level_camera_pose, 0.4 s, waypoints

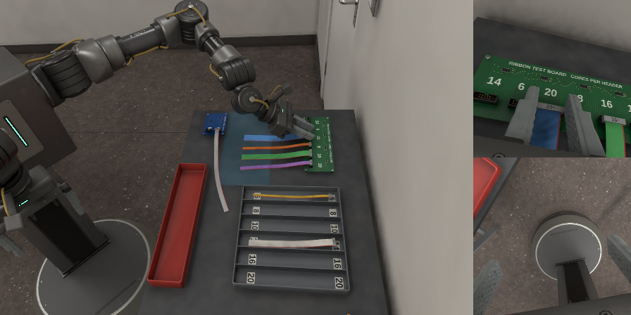R -406 550 350, 0 100 0, -72 0 -70, 110. L 139 741 753, 83 55 -9, -11 0 -99, 28. Camera 774, -7 74 67, 100 10 0
R399637337500600500428500430110 L535685438583555491489500401028

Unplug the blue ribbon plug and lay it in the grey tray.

R398637338500600500428500430110 L529646435584553491490500401000
